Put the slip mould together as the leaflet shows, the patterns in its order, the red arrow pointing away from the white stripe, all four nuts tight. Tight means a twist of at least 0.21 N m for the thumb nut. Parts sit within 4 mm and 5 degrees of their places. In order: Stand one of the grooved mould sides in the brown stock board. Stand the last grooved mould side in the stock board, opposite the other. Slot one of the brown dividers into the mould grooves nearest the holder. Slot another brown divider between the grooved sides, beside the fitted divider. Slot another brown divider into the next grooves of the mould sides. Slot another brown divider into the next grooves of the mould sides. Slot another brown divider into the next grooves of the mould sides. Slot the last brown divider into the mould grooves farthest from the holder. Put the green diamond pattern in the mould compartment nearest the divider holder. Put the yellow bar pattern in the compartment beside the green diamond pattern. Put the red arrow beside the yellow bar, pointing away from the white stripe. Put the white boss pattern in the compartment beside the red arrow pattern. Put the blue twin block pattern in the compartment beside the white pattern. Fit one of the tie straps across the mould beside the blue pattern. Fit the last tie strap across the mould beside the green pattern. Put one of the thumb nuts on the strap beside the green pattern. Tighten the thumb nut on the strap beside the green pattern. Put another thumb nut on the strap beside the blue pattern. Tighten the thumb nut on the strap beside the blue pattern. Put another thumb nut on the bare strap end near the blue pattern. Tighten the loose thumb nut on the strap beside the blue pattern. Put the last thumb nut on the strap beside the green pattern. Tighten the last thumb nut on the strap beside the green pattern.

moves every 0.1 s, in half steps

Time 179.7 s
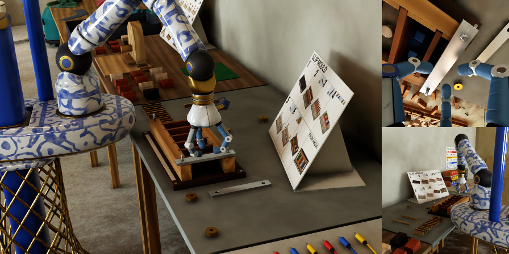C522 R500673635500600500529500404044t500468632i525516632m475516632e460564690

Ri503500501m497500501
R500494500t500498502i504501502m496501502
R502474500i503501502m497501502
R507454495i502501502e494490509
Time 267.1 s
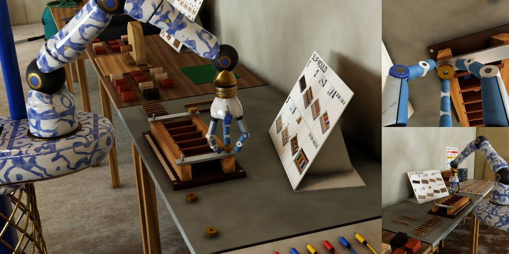C522 R515672642499600500413500549043t500471646i525514646m475515647e447565646

hold
Rt500502500i498499500m503498500
Rt500508500i493496500m507496500
R500500500500502500500t500504500i498499500m502499499
R500500500500504500500t500507498i491495497m509495496
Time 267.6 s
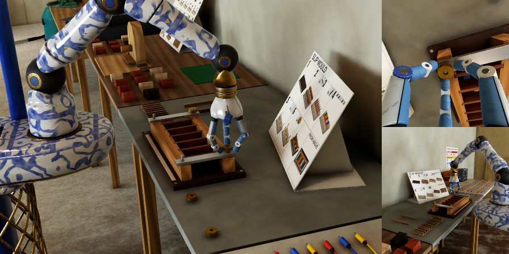C522 R515672642500600500413500549033t500476646i521512646m479512647e447565646

R500500500500506500500t500502500i499499500m502499500
R500498500500510500500t500503501i497499501m502499501
R500498500500520500500t500501500i498499500m501499500
R500500500500556500500t500511495i486492493m514492493
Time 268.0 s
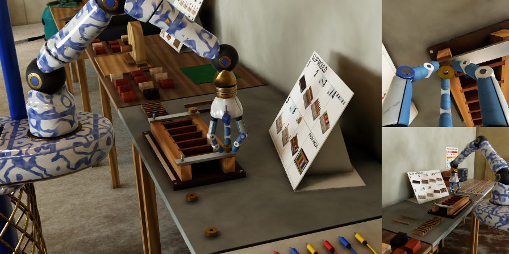C522 R515671642499600500418500557027t500479647i519511646m481511646e447564647

R500500500500592500500t500518490i477487485m523487485
R500498502500610500500t500514493i480490489m518489489
R500498500498614500500t500516492i477490487m520487487
R500498500498616500500t500518490i474490484m522485485
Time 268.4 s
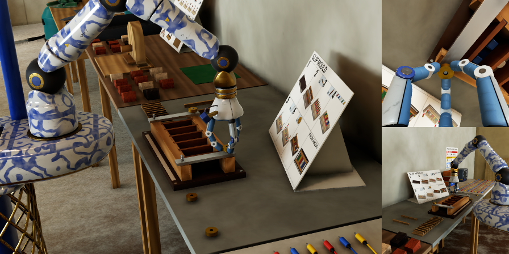C522 R515672642499600500477500597022t500481645i518507645m484511645e448564652

R500498500498614500500t500519489i473489483m523484483
R502498500500614500500t500519490e508498538
R502496500500616500500i473490484
R502496500498614500500
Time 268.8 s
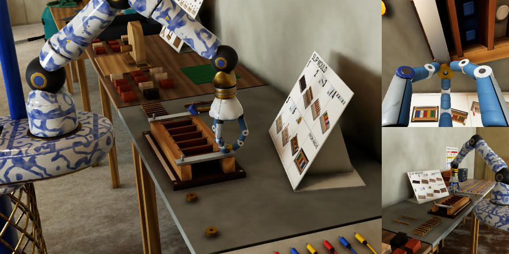C522 R515672642500600501557500582022t500482645i518507645m484510644e450564660

R502496500498614500500
R502496500498614500500
R502496498498614500500
R502496498498614500500i473491484
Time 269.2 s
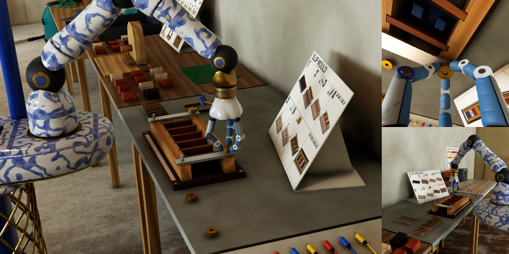C522 R515672642500600500599500513022t500481645i517507645m483510644e451564666

R500496498500614500500
R500496498500614500500
R500496498498614500500
R500496498498616500500
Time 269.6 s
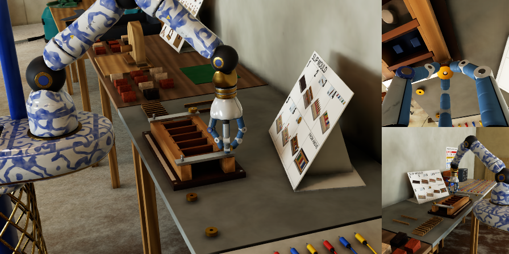C522 R515672642499600501576501435022t500481645i517508645m483509645e453566672

R500496498498614500500
R500496498498614500500e508516538
R498496498498614500500i474492484m524484484
R498496498498614500500
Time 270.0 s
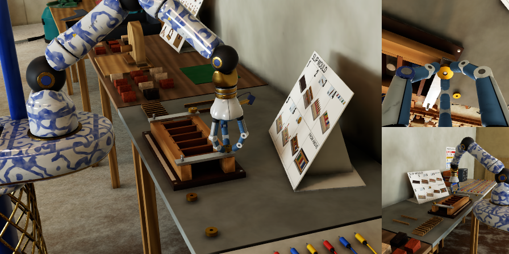C522 R515672642500600500503500400022t500481645i516508645m482509645e455569679

R498496498498616500500
R498496500498616500500m526485483
R498496500500614500500
R498496500500614500500
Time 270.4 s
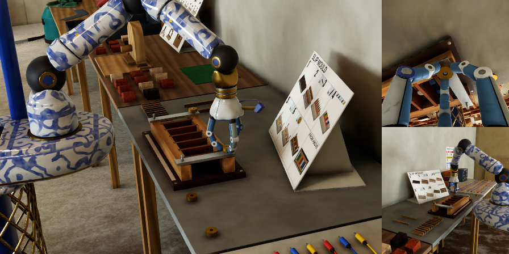C522 R515672642500600500428500431022t500482645i515509644m482509645e457573685

R496496501498614500500
R498496502498614500500e507524534
R498496502500606500500
R498496502500566500500
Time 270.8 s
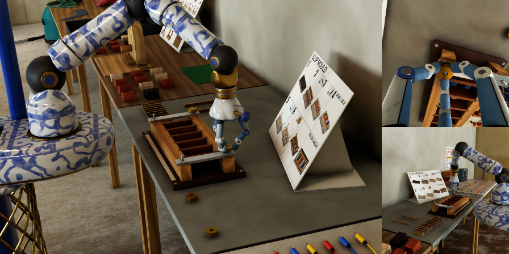C522 R515672642500600500400500497022t500482645i515510644m482509645e458578691

R498496502500526500500t500518490i475490484m527485482
hold
hold
R500496502500496500500t500514493i481492489m521488487
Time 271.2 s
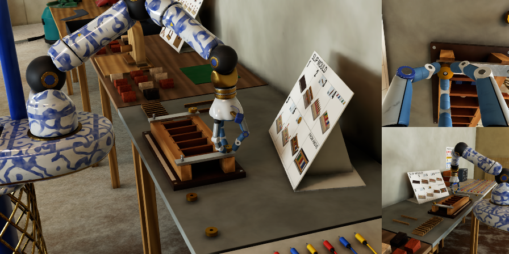C522 R515672642500600500402500517022t500482645i515509644m482509645e458579692

R499496504500494500500t500505498i493497497m508496497
R500496502500488500500t500499500i501500500m499500500
R500496502500476500500t500499500i501500500m499501500
R500498502500440500500t500499500i501501500m499501500
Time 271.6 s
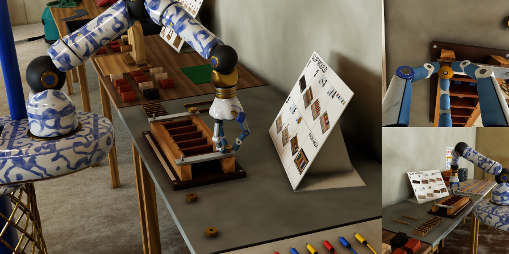C522 R515672642500600500400500508026t500480645i518510645m480510646e458578691

R498500502500406500500t500498499m498501499
R498500500500388500500t500494500i504502500m496503500
R500500498500386500500t500493501i506503500m495503501e494482475
R500500498500386502500i507503500m496503501
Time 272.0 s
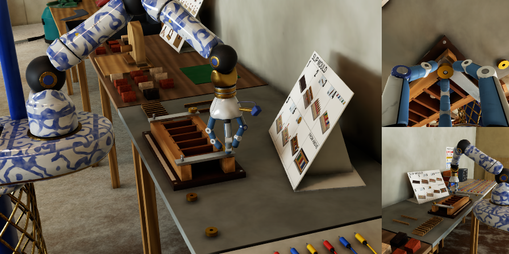C522 R515672642500600500415500447033t500476645i520512646m478512645e456573686

R500500500500386502500t500497501i504502501
R500500500502386500500
R500498500502386500500
R500498500502386500500t500499500
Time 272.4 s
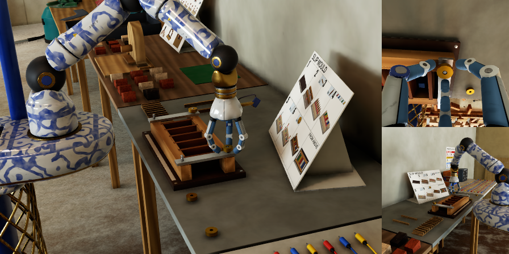C522 R515672642500600500493500400042t500472646i525515646m475514646e455570680

R500500500502386500500
R500500500502386500500
R500500500500386500500e494490475
R500498500500386500500
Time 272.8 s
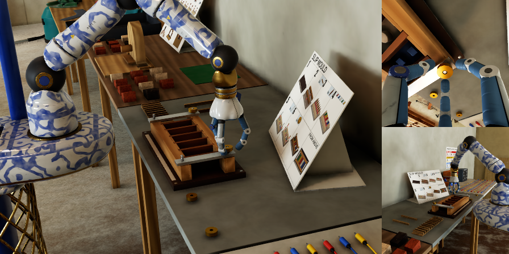C522 R515672642500600500569500428042t500471646i525515646m475514646e453567674

R500498500502386500500
R500500500502386500500
R500500500502386500500
R500500500500386500500
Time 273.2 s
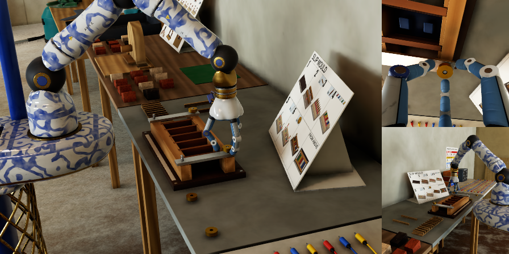C522 R515672642500600500600500503042t500471646i525515646m475514646e451565667

R500500500500386500500
R500500500502386500500
R500498500502386500500
R500498500502386500500e494498475
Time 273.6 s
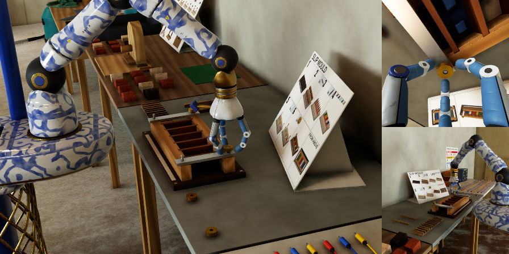C522 R515672642500600500565500576042t500471646i525515646m475514646e450564660

R500500502500386500500
R500500502500384500500
R500500500500386500500
R498500498502386500500
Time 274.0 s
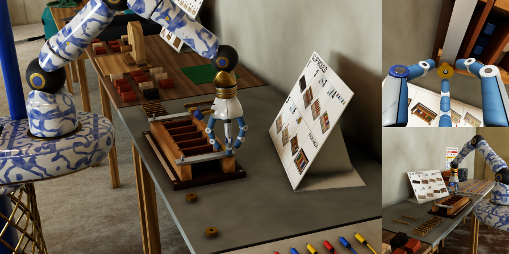C522 R515672642500600500487500599042t500471646i525515646m475514646e449564654

R500500500502386500500
R500500500502386500500
R500500500500394500500
R500500500500432500500
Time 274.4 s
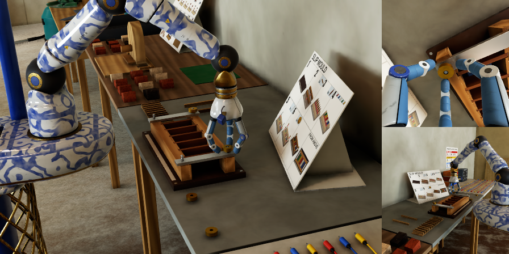C522 R515672642499600500424499566042t500471646i525515646m475514646e447565647

hold
hold
hold
Rt500505500i495497500m504498500
R500500500500502500500t500511500i491495500m509495500
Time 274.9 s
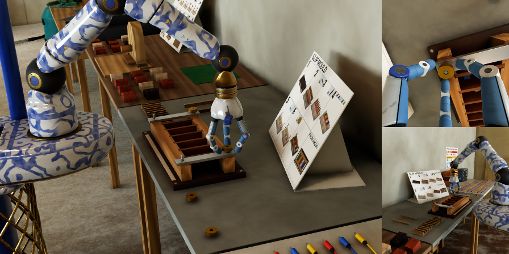C522 R515672642499600500413500549041t500472646i525514647m475514646e447565646

R500500500500504500500t500503499i496498499m504498499
R500500500500506500500t500510496i486492494m514492494
R500498500500510500500t500503500i497498500m503499500
R500498500500520500500t500501501i502501501m498502501
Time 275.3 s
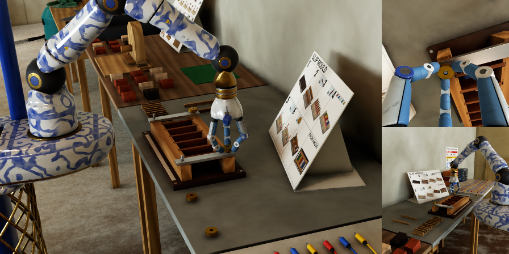C522 R515672642499600500415500553025t500480645i518510646m482510645e447565647

R500498500500556500500t500504499i491495496m508496497
R500500500500592500500t500513493i479489487m520488488
R500500500498610500500t500520488i472485481m526485482
R500498500498614500500t500519489i473486482m524486484
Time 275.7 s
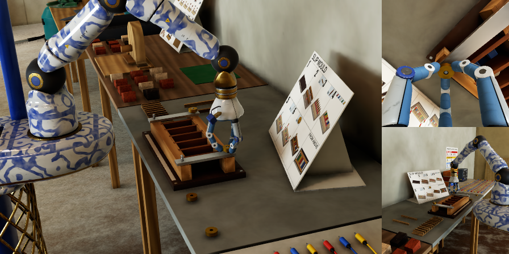C522 R515672642500600500457500590022t500481645i518509645m484509645e448564651

R498498500498616500500i473486482e506496537
R498498500500614500500i472486482
R500498500500614500500i472485482m524488485
R500498500498614500500
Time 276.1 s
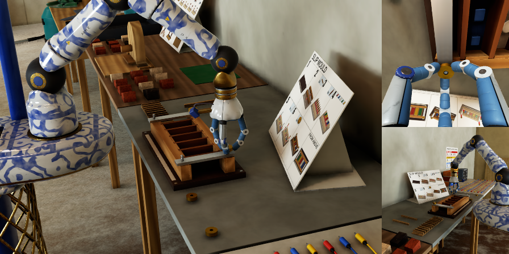C522 R515672642500600501538500592022t500481645i517510645m484508644e450564658

R500496502498616500500
R500496502498614500500
R500498500500614500500
R502498500500614500500
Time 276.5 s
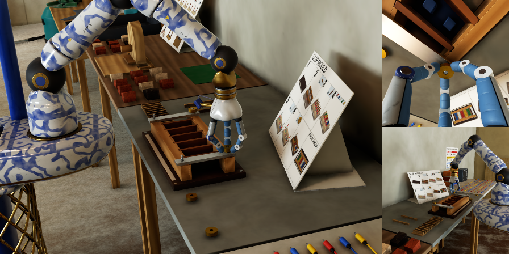C522 R515672642500600500594500533022t500481645i517509645m484508644e451564664

R502496500498614500500e510508538
R502496500498614500500
R502496500498614500500t500520489i473486482m525490485
R502496500500614500500
